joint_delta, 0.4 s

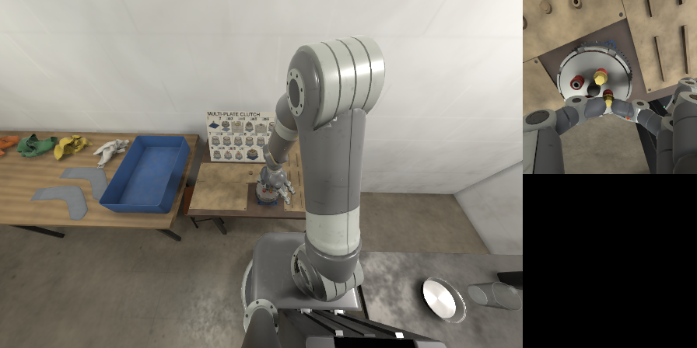R joints -22 25 -4 134 -1 25 121, 420 118 110, 0 0 -100, -40 -92 0, 5, tips 0 -17 159, 30 101 174, 0 12 161, -30 98 176. Torso joints 844. Camera 10 159 874, 55 1 -84, 3 -100 0

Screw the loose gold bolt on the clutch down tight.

R500500500500499500499501t500498500i500501500m500501500r500500500
